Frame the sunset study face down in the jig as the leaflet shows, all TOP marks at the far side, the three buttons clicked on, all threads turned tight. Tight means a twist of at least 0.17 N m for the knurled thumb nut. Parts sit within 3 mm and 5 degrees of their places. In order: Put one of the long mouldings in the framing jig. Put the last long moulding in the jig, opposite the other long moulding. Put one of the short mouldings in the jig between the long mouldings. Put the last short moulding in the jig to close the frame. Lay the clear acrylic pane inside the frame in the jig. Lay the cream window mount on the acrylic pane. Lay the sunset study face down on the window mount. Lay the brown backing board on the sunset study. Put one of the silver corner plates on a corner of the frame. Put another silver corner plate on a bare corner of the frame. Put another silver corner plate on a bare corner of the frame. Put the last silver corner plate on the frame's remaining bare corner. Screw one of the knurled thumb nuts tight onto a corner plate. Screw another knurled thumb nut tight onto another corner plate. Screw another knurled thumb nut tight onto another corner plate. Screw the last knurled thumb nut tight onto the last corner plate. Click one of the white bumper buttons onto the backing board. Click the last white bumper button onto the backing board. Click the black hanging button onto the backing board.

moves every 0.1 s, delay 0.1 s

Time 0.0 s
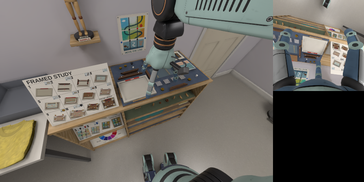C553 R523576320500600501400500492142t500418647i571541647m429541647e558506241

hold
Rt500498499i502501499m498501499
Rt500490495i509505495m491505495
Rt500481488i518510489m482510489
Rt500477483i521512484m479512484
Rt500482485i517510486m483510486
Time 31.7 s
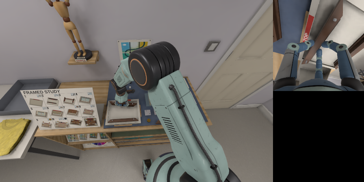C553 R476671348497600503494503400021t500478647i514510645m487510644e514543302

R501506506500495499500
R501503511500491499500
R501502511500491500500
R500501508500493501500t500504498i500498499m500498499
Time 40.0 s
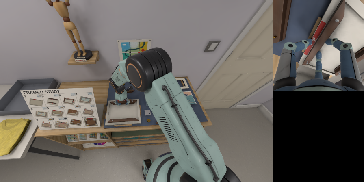C553 R476674354504600505508504400043t500471647i526516647m475516647e511548304

hold
R500501499
R500501498
Ri500499500m499499501
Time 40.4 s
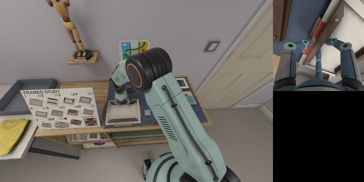C553 R476674354504600505508504400042t500471647i525515646m474515646e511548304

hold
Ri500501500
Rm499500501
R500499500
R500492500m499501501
R501483499500501500500
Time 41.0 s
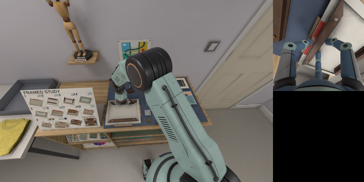C553 R476674354504600505507504400042t500471647i525515646m474514647e512548304

R508474496500508500500m501500499
R517470492500518501500t500498500i502501500m499501499
R529479488501532502500
R539492484501543502500
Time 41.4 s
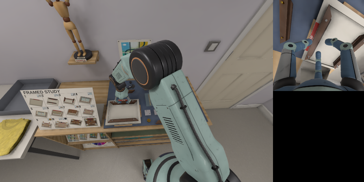C553 R480663352503600505494505400042t500471647i525515646m474514647e516540300

R544499481500548502500
R544500480500549502500
R545500481500550501500
R545500481500550501500
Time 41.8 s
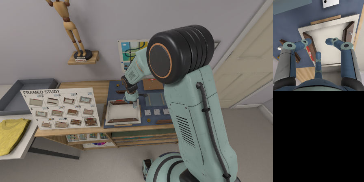C553 R498661344502600504431504428046t500469647i527516646m473515647e526530296

R545500480500551501500
R545500480500551501500
R544500481500550501500
R544500481499549501500
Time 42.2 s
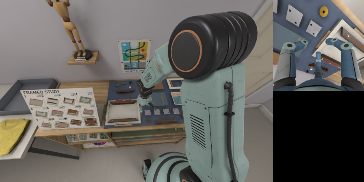C553 R518661336502600503400502497046t500469647i527516646m473515647e536524293

R544500481499549501500
R545500481500550501500
R545500480499550500500
R543500481499548500500
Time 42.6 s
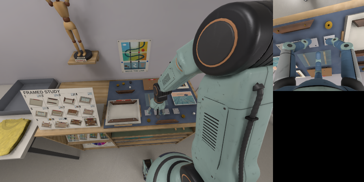C553 R538661327500600502426499567046t500469647i527516646m473515647e546520289

R538502484499543500500
R532504486499536500500
R520509492500522500500
R509513496500510499500
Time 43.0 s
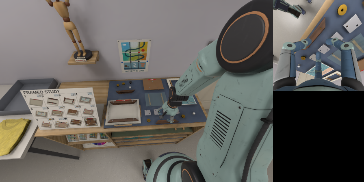C553 R556663319499600500486500599046t500469647i527516646m473515647e556519288

R502509499
R500503500
hold
R500500500500500500500
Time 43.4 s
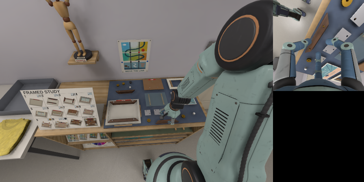C553 R557666319500600500491500600046t500469647i527516646m473515647e556521290

hold
hold
R500506499
R501512498
R501518499
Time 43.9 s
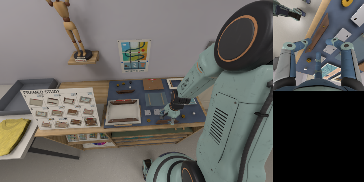C553 R557667319500600500491500600046t500469647i527516646m473515647e556521292

R501521499
R501518499
R501512500
R500506500
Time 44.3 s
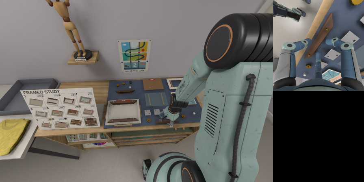C553 R558675318500600500491500600046t500469647i527516646m473515647e557528300

hold
hold
Rt500506500i496497500m505498500
Rt500512500i490494500m511495500
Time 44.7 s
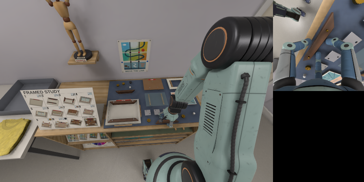C553 R558676318500600500491500600044t500470647i526515646m473515647e557528301

Rt500512500m510494500
Rt500506500i495497500m505497500
Rt500501500i500499500
Rt500505497i497497498m504497497
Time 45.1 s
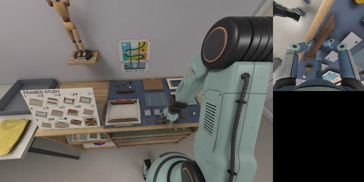C553 R558676318500600500491500600028t500479648i519512647m481512647e557528301

Rt500509496i493494496m508494496
Ri492494496m508494496
Rm505494497
Ri497495499
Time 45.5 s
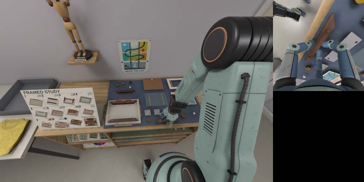C553 R558676318500600500491500600021t500479647i514511645m486511645e557528301

Ri500495499m500494499
Ri500494499
Ri497496498m504495498
R500499500
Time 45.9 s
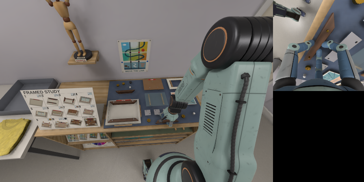C553 R558676318500600500491500600021t500479647i514510645m486510645e557528301

R500491500t500508497i498496498m503496498
R498481500500499500500t500507497i499496499m502496499
R491472503500493500500m501496499
R481469507500484500500i499497499
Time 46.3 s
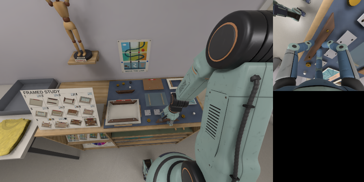C553 R557671318500600500489500599021t500479647i514511644m487511645e556525297

R467479512500473500500
R456492517499464500500m501496499
R452499519499459500500
R451500518500458501500t500506498
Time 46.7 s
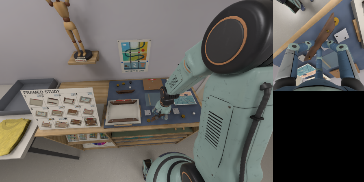C553 R539663325501600500440501580021t500479647i514511645m487511645e546521290

R450500518500459501500i500497500
R450500518500459501500
R451501518500459501500
R453502518500461501500
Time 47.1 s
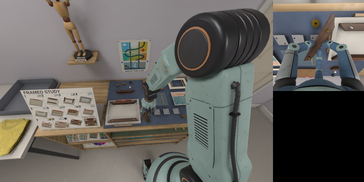C553 R519663332501600500407501537021t500479647i514511645m487511645e538524293

R462507514500468501500
R472513510500476501500
R485518506500487501500
R496518502
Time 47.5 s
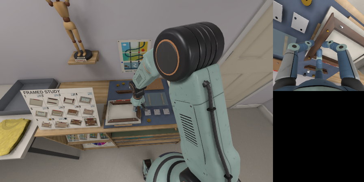C553 R504667337501600500400501493021t500479647i514511645m487511645e529530297

R500511500
hold
hold
hold
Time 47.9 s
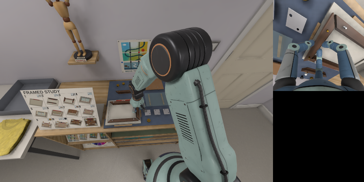C553 R504671338500600500400500492021t500479647i514511645m487511645e527534300

R496500499
R492501499
R493501499500499500500
R498500500
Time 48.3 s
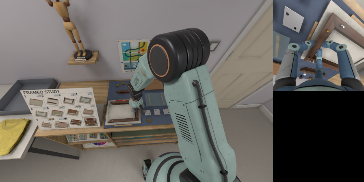C553 R502672337500600500400500492021t500479647i514511645m487511645e526534300

hold
hold
R500503500
R500506500m500497499
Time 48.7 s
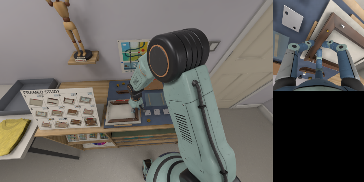C553 R501672337500600500400500492021t500479647i514511645m487511645e525534300

Rt500503498i502498500m497498500
Rt500497499i507501501m492501501
Rt500493500i511503502m489503502
Rt500493500i510504502m489504502
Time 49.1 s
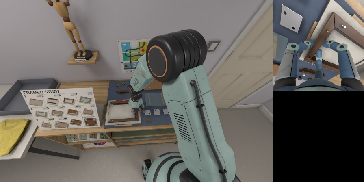C553 R501673337500600500400500492027t500477646i517512646m483511645e525535300

Ri507503501m493503501
R500501500i503501500m497502500
Rm499500500
hold
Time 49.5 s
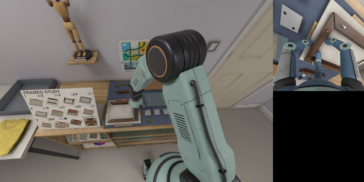C553 R501673337500600500400500492042t500471647i525514647m475515647e525535301

hold
R500491500
R499481502500502500500
R495473509500509500500
R490472519500519500500t500498500i501501500m499501500
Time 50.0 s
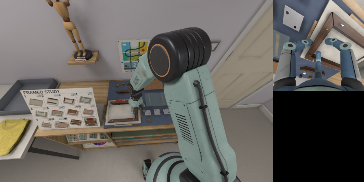C553 R501669338500600500400500493042t500471647i525514647m474514647e526533298

R483482533500531500500
R477494544499541500500i501501500
R473500552499547500500
R472501554500549499500
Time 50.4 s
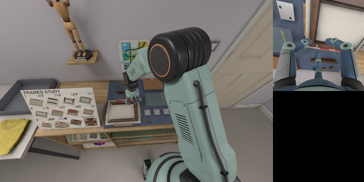C553 R494661351500600500407500537045t500469647i526515647m474515647e525535301

R472500554501551499500
R473500552501549500500
R477502544501541500500
R483505535501532500500
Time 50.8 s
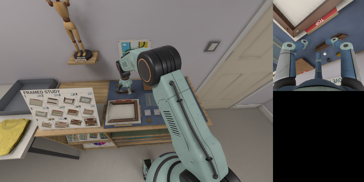C553 R481661377501600499464501593046t500469647i527515647m473515647e517556313

R489510522501520501500
R495514510501509501500
R498510503501503500500
R500503500501501500500
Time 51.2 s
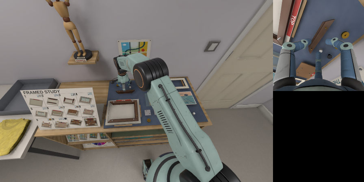C553 R477665384500600499488501599046t500469647i527515647m473515647e516565317

hold
R500500500
hold
R501506501
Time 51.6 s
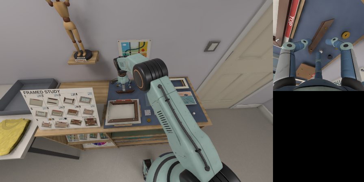C553 R477666385500600500489500599046t500469647i527515647m473515647e515565317

R502512502
R502518502500501500500
R502520502
R501518501
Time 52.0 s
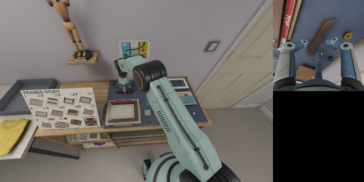C553 R477671385500600500490500599046t500469647i527515647m473515647e515568318

R500513500
R500507500
hold
R500500500
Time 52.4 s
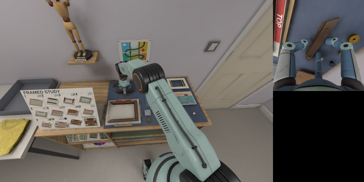C553 R478676385500600500490500600046t500469647i527515647m473515647e515572319

Rt500506500i494497500m505497500
Rt500512500i489494500m511494500
Rt500512500
Rt500504499i495497498m505497498
Rt500506497i492495496m508495496
